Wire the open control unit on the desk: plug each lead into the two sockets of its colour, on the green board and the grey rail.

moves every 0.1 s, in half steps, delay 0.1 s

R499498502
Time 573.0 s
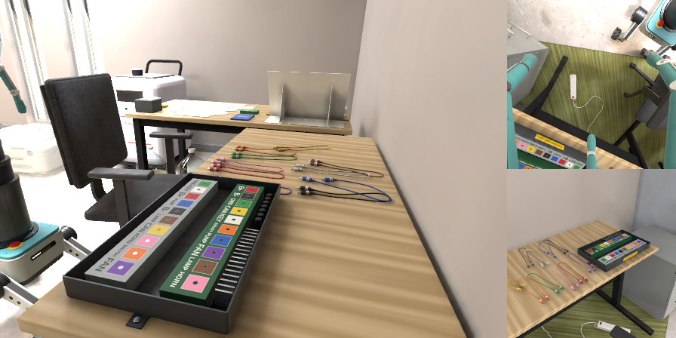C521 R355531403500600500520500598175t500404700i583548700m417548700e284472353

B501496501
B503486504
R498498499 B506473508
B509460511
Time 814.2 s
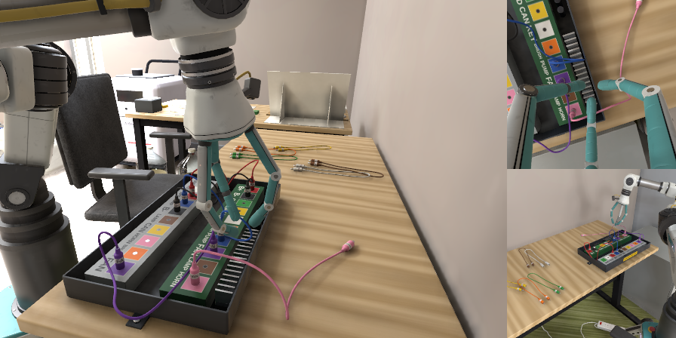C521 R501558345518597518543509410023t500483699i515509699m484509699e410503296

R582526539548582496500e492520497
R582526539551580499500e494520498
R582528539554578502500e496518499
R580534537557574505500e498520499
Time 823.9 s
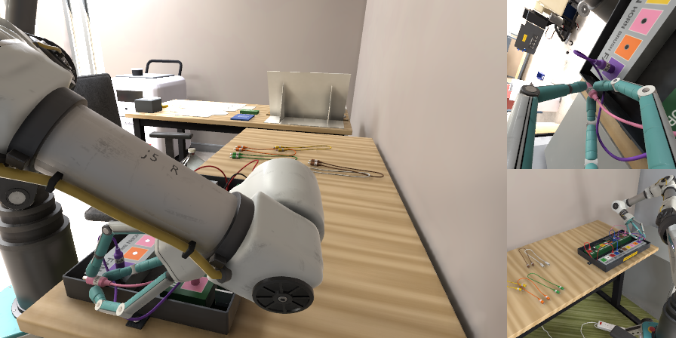C521 R451575333418553520552585488013t500486699i510503698m489506699e436491303

hold
Rt500506498i494499498
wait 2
R499494502t500507498i492498498m509495497
R501482504498500499500t500513495i485494494m516491493
R502458507490504499500t500518493i479490491m522488490
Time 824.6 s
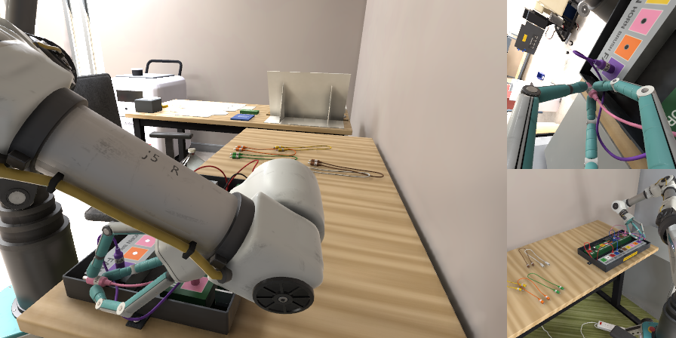C521 R451575333418553520551585488011t500487699i510503698m490506699e436491303

R502436513480510497500i479490491m522487490
R501414522461518495500e461432508
R502402530446528492500i479490491e463390527
R503404539430540488500e469344559
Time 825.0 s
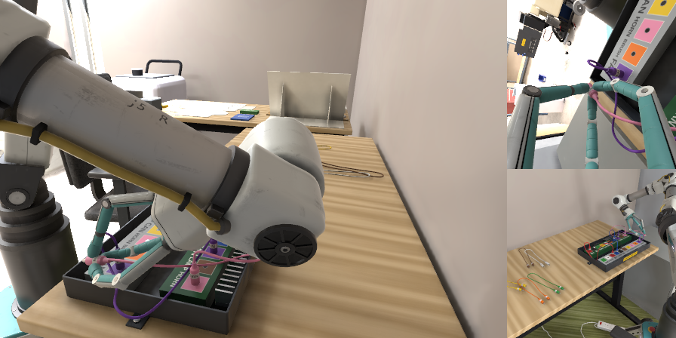C521 R451565334420557518552582475008t500490698i509503698m491506699e432485303

R505414546419548482500e471334577
R506438549416554479500e467358577
R506460549417558477500e459398562
R505480546422562475500e456428546
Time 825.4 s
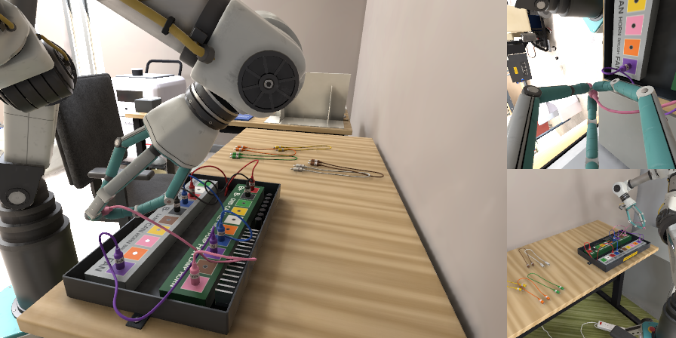C521 R452550341430571508546553428008t500490698i509503698m491506699e427458315

R506492544425566472500e453462520
R504496544427568466500e449494493
R504498544430570463500e454518473
R504500544435572461500e463530466
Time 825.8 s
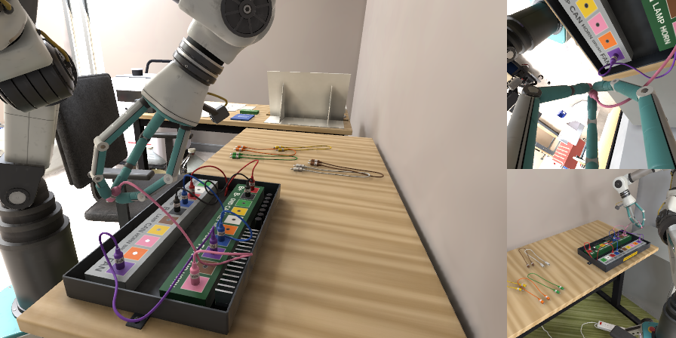C521 R454548348445583495515504401008t500490698i509503698m491506699e421449321

R505506546440574460500e476530471
R504520548447572458500e495524479
R506536549452566460500e512510496
R506554544461556465500e528498510
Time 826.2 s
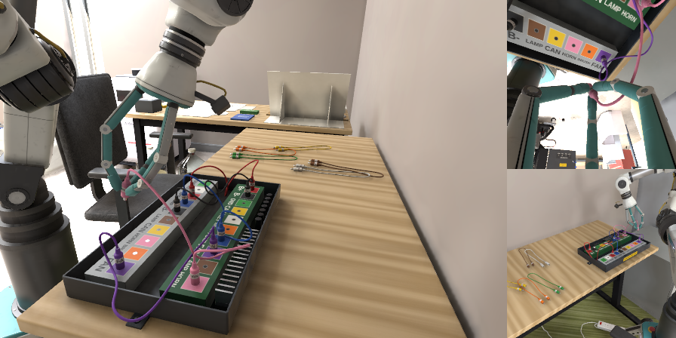C521 R456549355462591482468469410008t500490698i509503698m491506699e420453316

R503568539472544471500e538492518
R505572529483528481500e538498513
R502564518493516489500
R503550510498506495500
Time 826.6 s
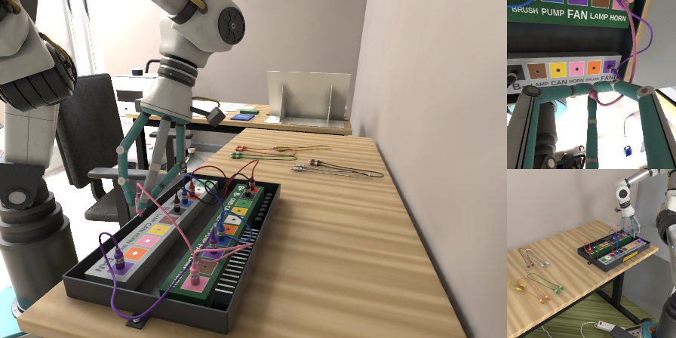C521 R457560361472592473439461431008t500490698i509503698m491506699e429453319

R502532505
R501516504
R501508503
hold
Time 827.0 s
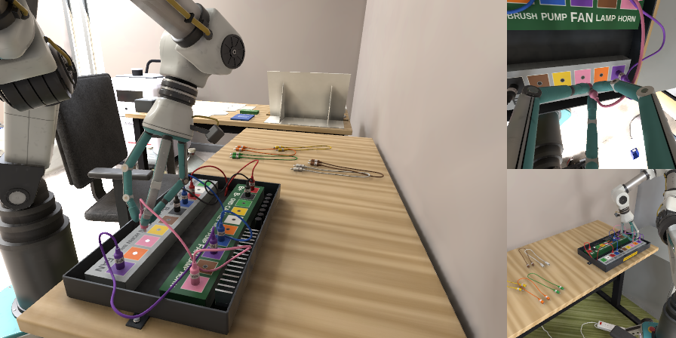C521 R457567361474593473436462433008t500490698i509503698m491506699e434455320

hold
hold
R495508509497498497500
R490514511494496494500
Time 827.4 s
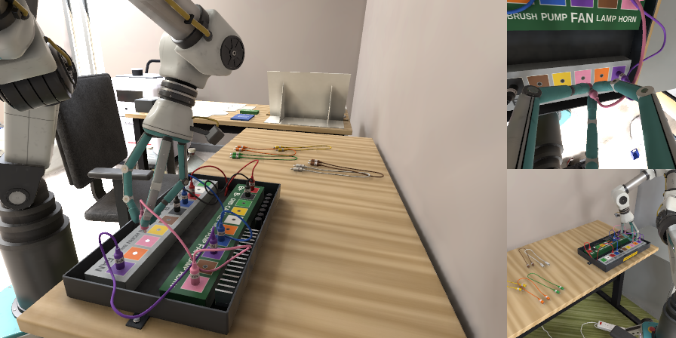C521 R457567361474593473436462433008t500490698i509503698m491506699e434455320

R490520511
R495520507
R505516504498500499500
R512508502
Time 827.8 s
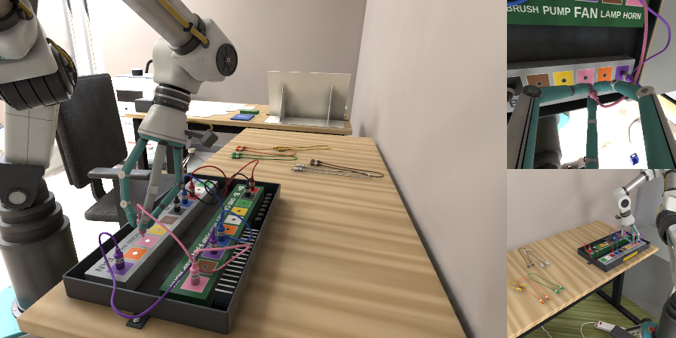C521 R456570362477593470436462433008t500490698i509503698m491506699e436455321

R513504500
R510502501
R506508502
R503512503
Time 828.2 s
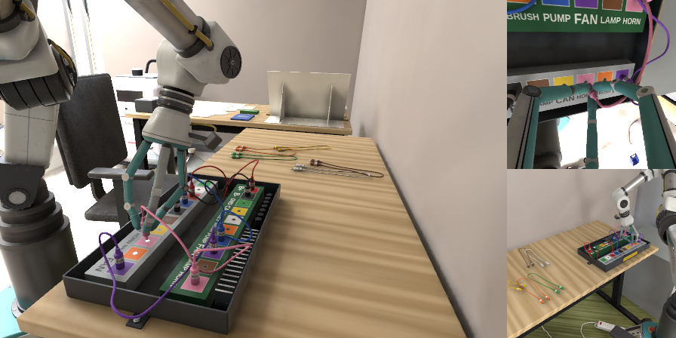C521 R457571362477592469436462433008t500490698i509503698m491506699e438455321

R501514504
R497510503
R499506502
R504506499
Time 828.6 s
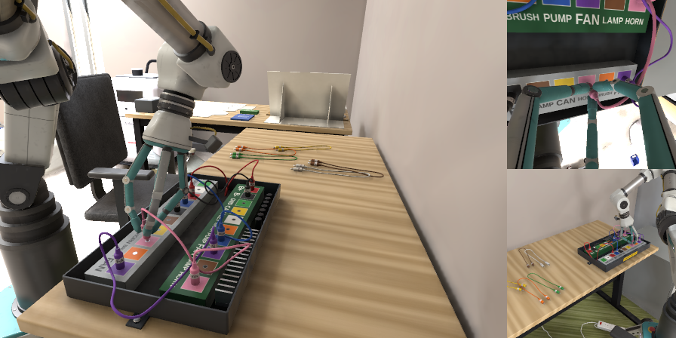C521 R457572362477592469436462433008t500490697i509504698m491507699e439456321

R508506503
R508506507
R503506510
R499506508
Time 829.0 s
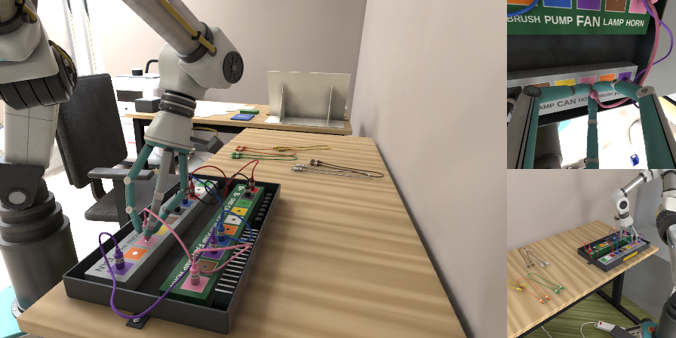C521 R458572362477592469436462433007t500491697i510504698m492507699e439457321

R497506503
R496506501
R500508500
R503510503
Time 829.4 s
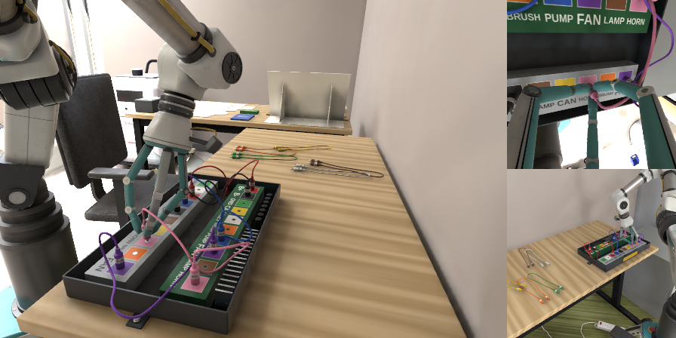C521 R457573362477592469436462433007t500491697i510504698m492507699e440457321

hold
hold
hold
R501508503
R501510504
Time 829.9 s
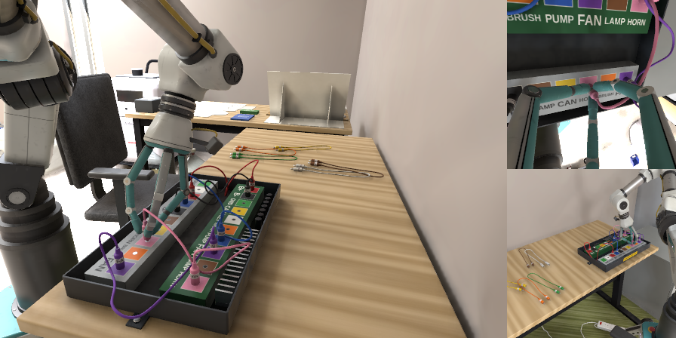C521 R458573362477592469436462433007t500491697i510504698m492508699e440457321

R501510503
R499510502
R502510501
R502512501
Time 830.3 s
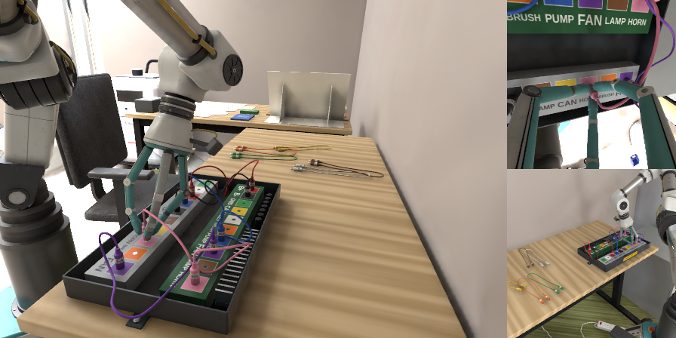C521 R457573362477592469436462433007t500491697i510504698m492508699e440457321

R503516503
R502518505
hold
hold
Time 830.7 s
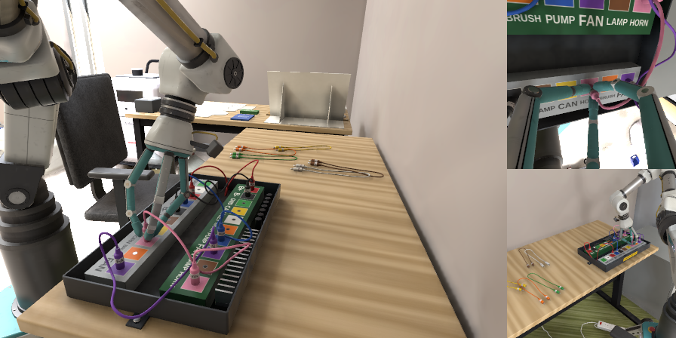C521 R458574362477592469436462433007t500492697i510504698m492509699e441458321

hold
R501514503
R501516503
R501516503
Rt500511497
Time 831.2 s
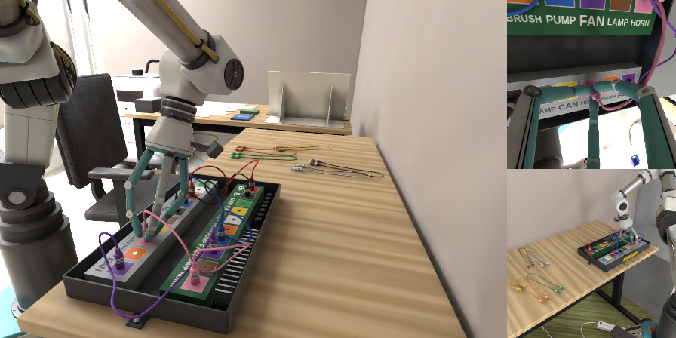C521 R458575362477592469436462434007t500493696i510504698m492509699e442458321

R499504502t500506499i484494494m513487494
R499496502t500496502i496500499m501493498
R499494502t500490503i504505501m494498500
R501494504t500490503i505506501m493499500
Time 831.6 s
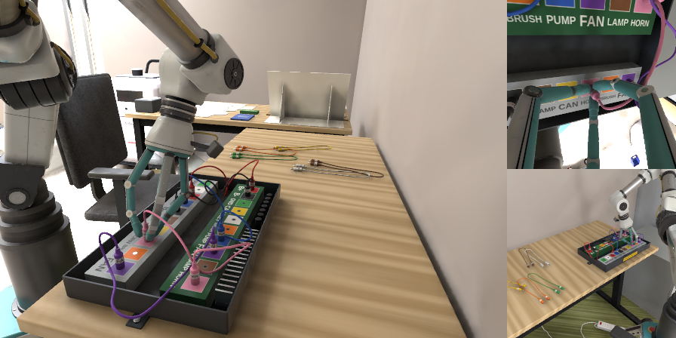C521 R458574362477592469436462433009t500491697i511503699m491509699e441458321

R501488504t500492502i505507501m494501501
R503478503t500498500i502503500
R506458502502496501500i500501500m500501500
R509438503508488501500i499499500m501500500
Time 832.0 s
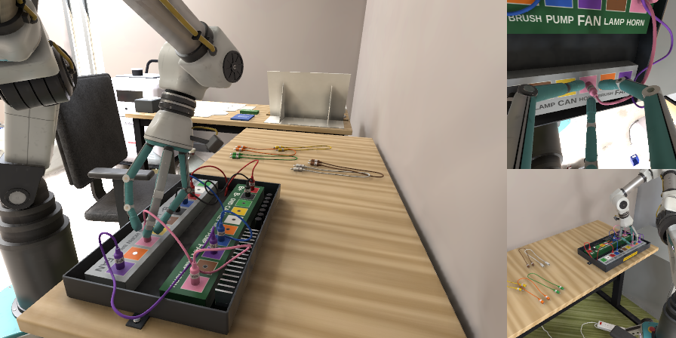C521 R458571362477592469436462433023t500482699i516510699m484509700e439457321

R516422501518476502500
R526418498528464504500
R539428497537448502500
R548442496544436501500
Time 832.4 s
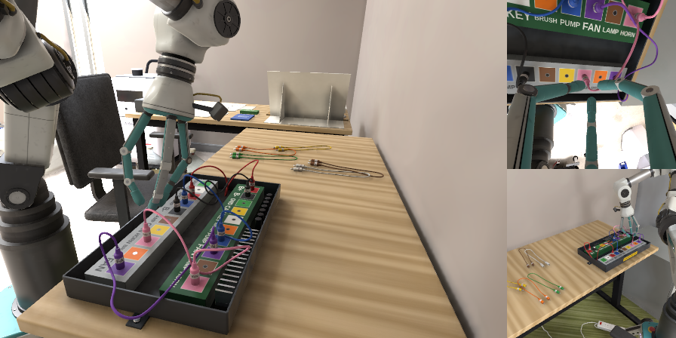C521 R461557362481596478449471419022t500483699i515509700m485509700e426455317

R553458495549426498500e424574439
R555470494549422494500
R557478501546424489500
R559484512539432484500
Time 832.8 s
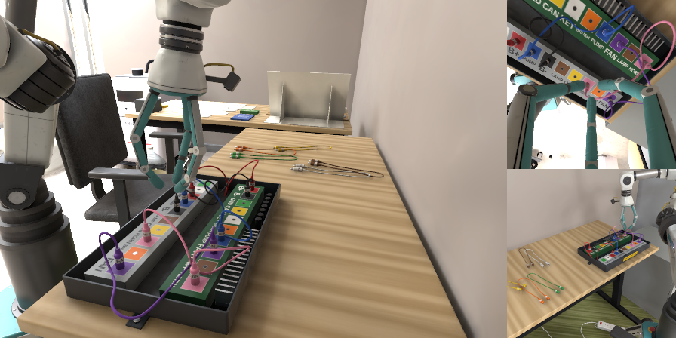C521 R471550362488599502490500400022t500483699i515509700m485509700e415467306

R562492534531450485500
R566498559519468488500
R573508589507490492500
R573514606499506497500
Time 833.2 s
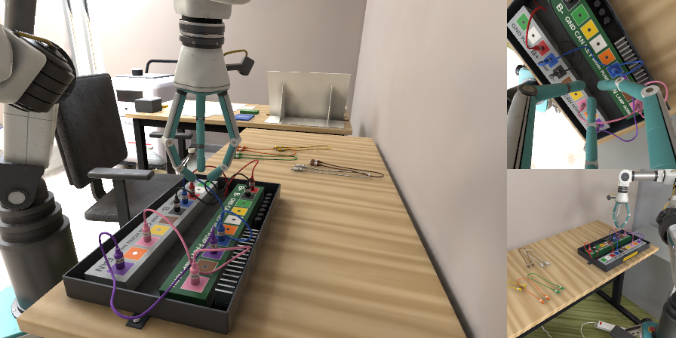C521 R483548370493598517520518404022t500483699i515509700m485509700e419479302

R557514592498512499500
R539510564498510499500
R525504543498506499500
R520504539498504499500
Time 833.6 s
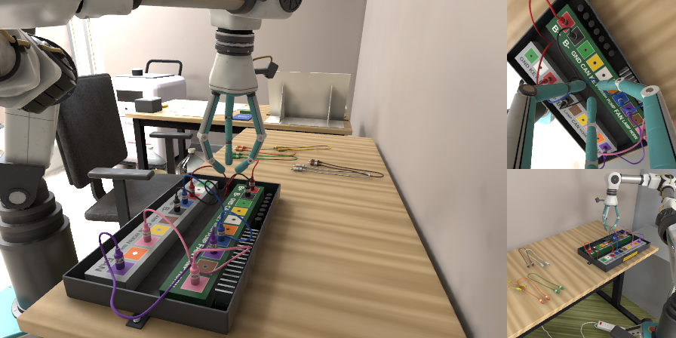C521 R492550384495599516515517403022t500483699i515509700m485509700e440489305

R523506542498504499500
R526504541
R524504536500504500500
R525508536497506501500
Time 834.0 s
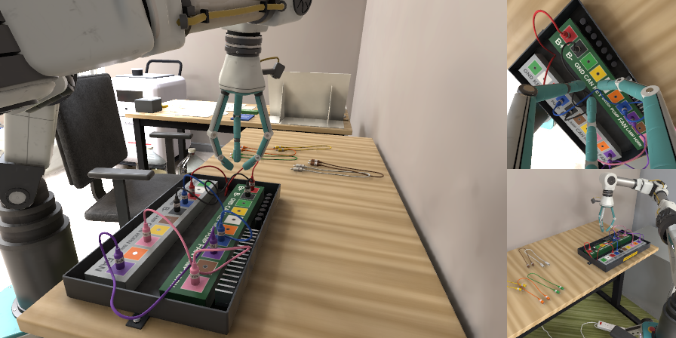C521 R496551390495599516513516402022t500483699i515509700m485509700e451500308

R531506551496508501500
R540506569494510500500e512336551
R548512582494512500500e539390564
R556516589496514501500
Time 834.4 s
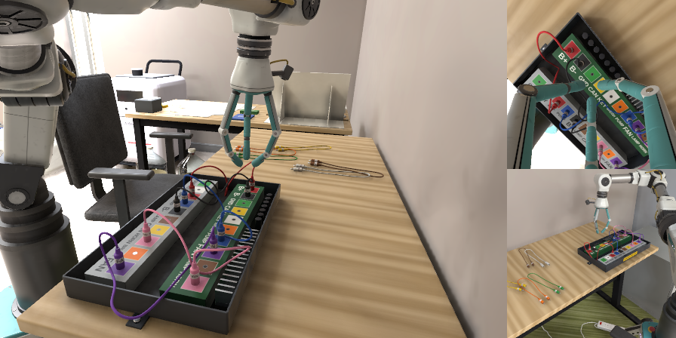C521 R501552398496599513508513401022t500483699i515509700m485509700e455484314

R566518601497518501500
R576518616496520501500
R579520625496522501500
R579522627496522499500
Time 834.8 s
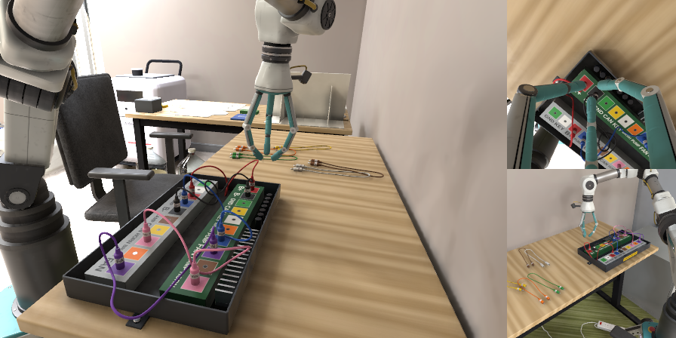C521 R513554417496599510497510400022t500483699i515509700m485509700e467466335

R579522625496522499500
R580520623494520498500
R582520624494520498500
R580520623494522498500
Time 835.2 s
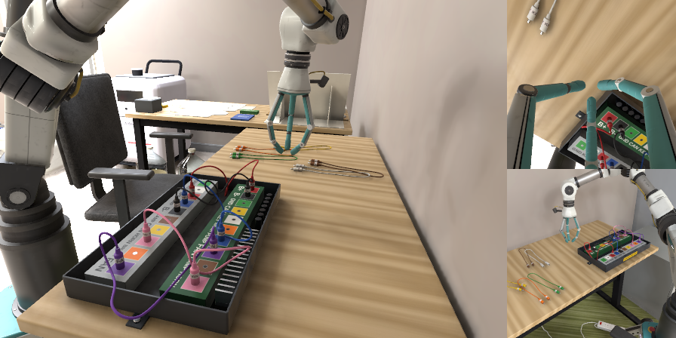C521 R527558439496600506485506401022t500483699i515509700m485509700e480460363

R580520623495522496500e557564609
R580520623495522496500
R582522622495522496500
R579522614494522498500e569796613
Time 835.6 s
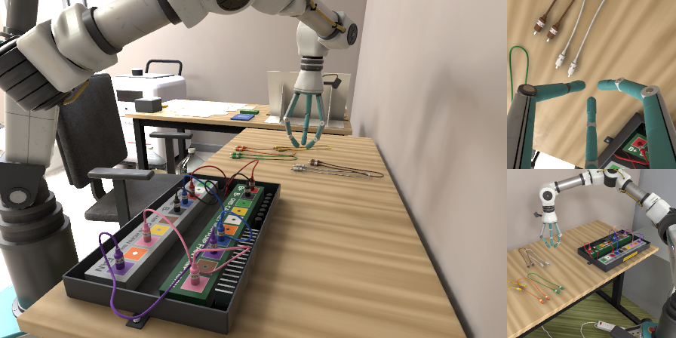C521 R541561462498600503473502404022t500483699i515509700m485509700e491471386

R580518611495524496500e531754653
R585516604494526498500
R580518598491524501500
R568512604
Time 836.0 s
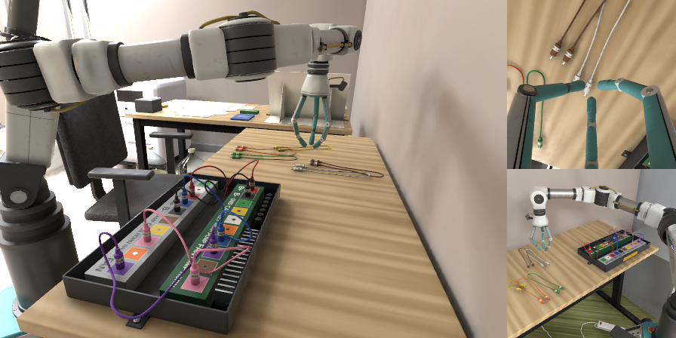C521 R547563470500600504466504406022t500483699i515509700m485509700e500499393

R562512606
hold
hold
hold
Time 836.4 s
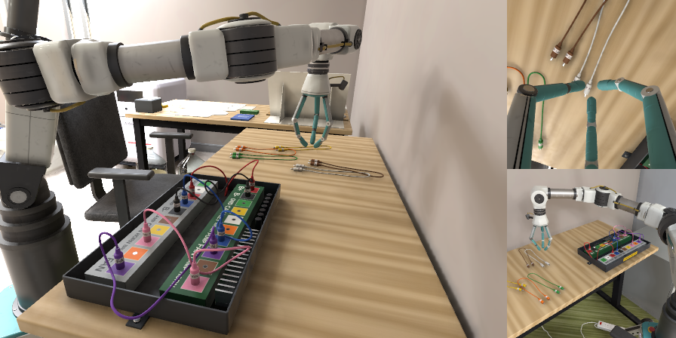C521 R547563470501600505466505406022t500483699i515509700m485509700e500500393

R501504503500500500500
R501504503
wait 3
R497494490
R491484478500498500500e497478461
R480466455500496500500e491452435
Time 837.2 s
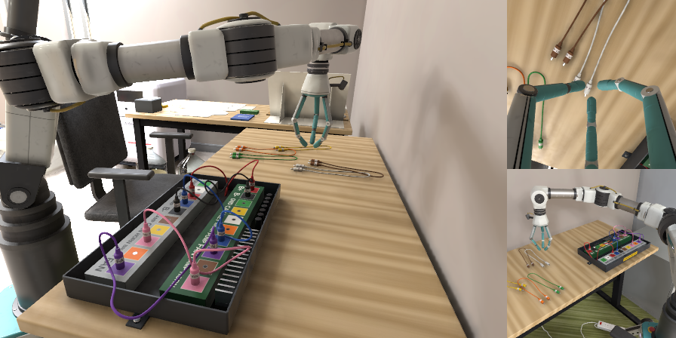C521 R547562470501600505466505406022t500483699i515509700m485509700e500500392

R470450434500496500500e482430413
R458434413500494500500e470416392
R451424398501494503500e463426381
R447420390501492503500e459450375
